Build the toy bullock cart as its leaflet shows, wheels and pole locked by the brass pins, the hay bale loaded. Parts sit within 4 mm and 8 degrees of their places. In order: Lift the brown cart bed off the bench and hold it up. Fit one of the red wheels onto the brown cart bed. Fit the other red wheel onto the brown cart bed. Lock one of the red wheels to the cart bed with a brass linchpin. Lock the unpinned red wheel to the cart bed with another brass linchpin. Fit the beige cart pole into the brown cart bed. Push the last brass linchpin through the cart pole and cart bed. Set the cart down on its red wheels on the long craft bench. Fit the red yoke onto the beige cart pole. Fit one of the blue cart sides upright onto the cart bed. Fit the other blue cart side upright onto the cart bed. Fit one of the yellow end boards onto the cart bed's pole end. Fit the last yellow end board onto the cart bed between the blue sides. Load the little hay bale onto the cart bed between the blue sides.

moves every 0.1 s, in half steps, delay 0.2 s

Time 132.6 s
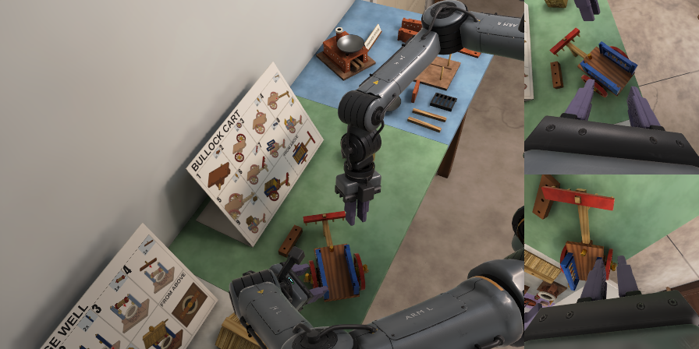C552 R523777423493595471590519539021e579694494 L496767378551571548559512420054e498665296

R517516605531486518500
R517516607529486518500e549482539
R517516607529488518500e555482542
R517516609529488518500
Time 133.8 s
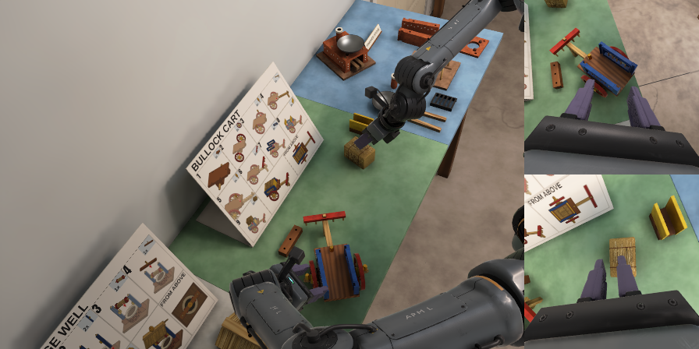C552 R534787493452584525563513576021e619688518 L496767378551571548559512420054e498665296

R511506577525488518500e556520502
R508504561521490515500e542520499
R505500544515492511500e530518498
R500500524510496507500e520514497
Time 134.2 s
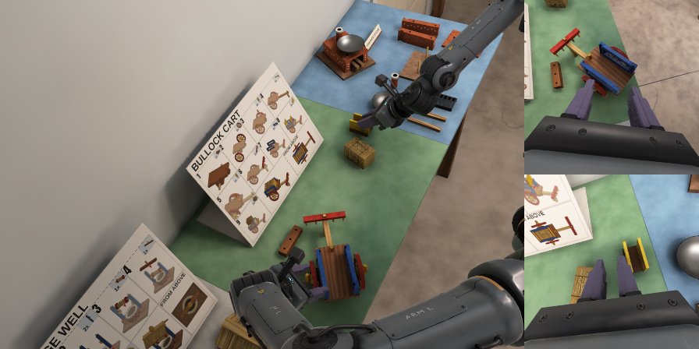C552 R537788513439571536554504584021e634690519 L496767378551571548559512420054e498665296

R498500506e506508498
hold
hold
hold
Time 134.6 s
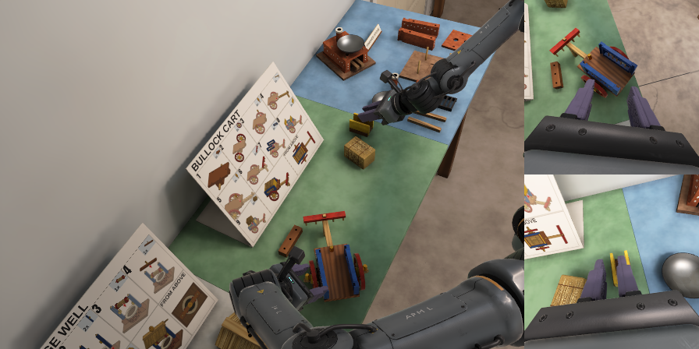C552 R538789519434564539551500586021e638693519 L496767378551571548559512420054e498665296

hold
R494518504500498500500
R485534507
R485536507
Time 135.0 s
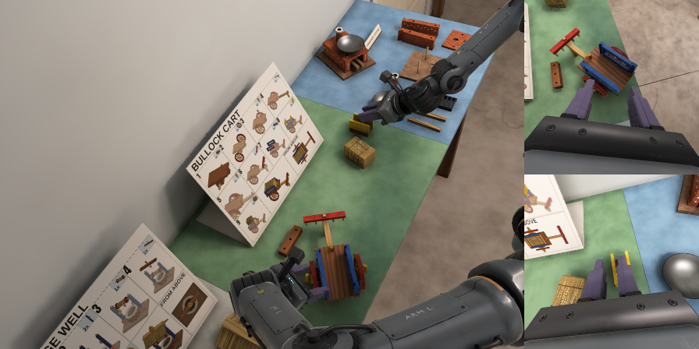C552 R538789519434564539551500586021e638693519 L496767378551571548559512420054e498665296

R487530507
R489526507
R492522505
R494512502
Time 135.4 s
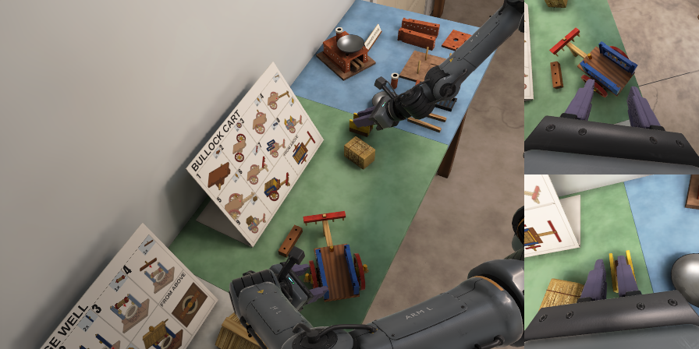C552 R535796521434564539551500586021e633696518 L496767378551571548559512420054e498665296

R498504500
hold
R502500500500500500479
hold
R500500500
hold
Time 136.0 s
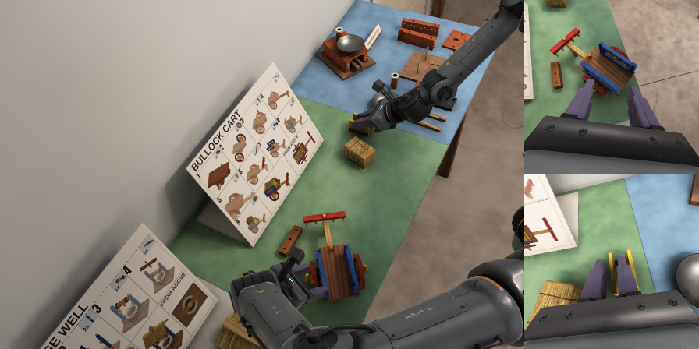C552 R534799522434564539551500586021e631698517 L496767378551571548559512420054e498665296

hold
hold
hold
hold
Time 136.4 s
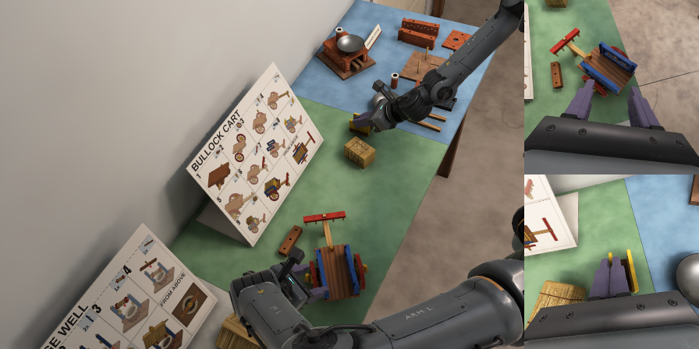C552 R534799522434564539551500586005e631698517 L496767378551571548559512420054e498665296

R500480500
R500458496
R495446482500494500500
R489446461500488500500e516472507
R482448435500484500500e502472506
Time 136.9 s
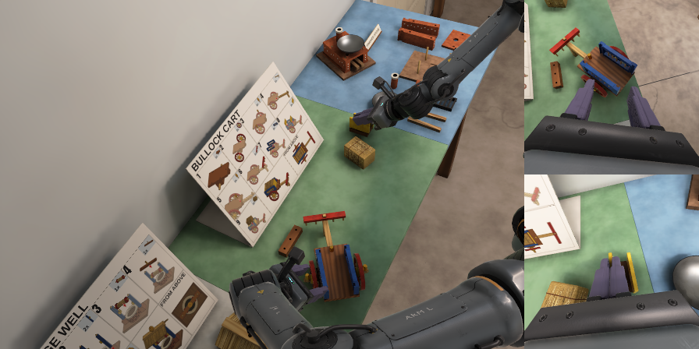C552 R534794521434564539551500586005e633696518 L496767378551571548559512420054e498665296

R478454412500482500500
R475458402500482500500
R475462400500484500500
R475466400500486500500
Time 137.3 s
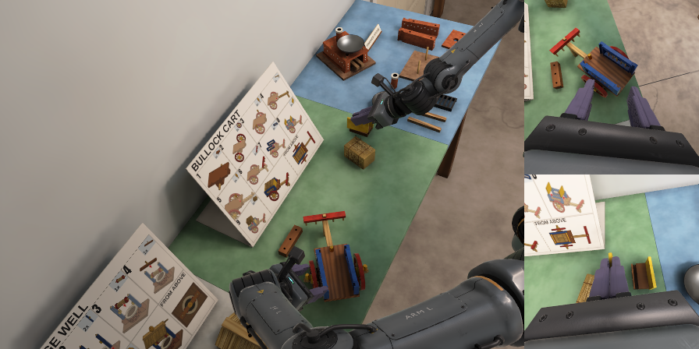C552 R530783508430564531540500591005e634691519 L496767378551571548559512420054e498665296

R475470400500486500500
R475472398500486500500e446498492
R475474398500488500500
R473476398500488500500
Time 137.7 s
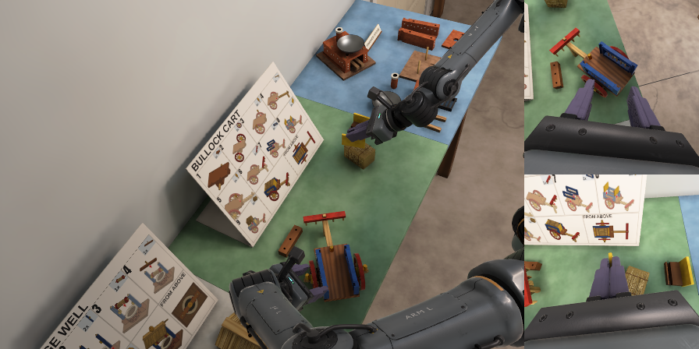C552 R525775486427564523530500595005e627691518 L496767378551571548559512420054e498665296

R475478396498488500500
R475480396498488500500
R475482398500488500500
R475482396500486500500
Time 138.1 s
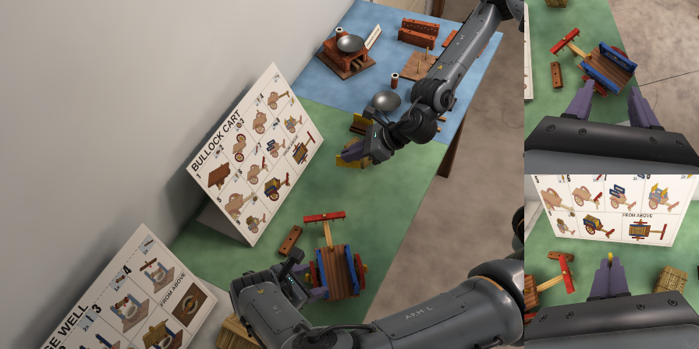C552 R519770463425564516521500598005e613693515 L496767378551571548559512420054e498665296

R475486396500486500500e431524457
R475488396500486500500e431526451
R475490394500486500500e434532445
R475494394500484500500
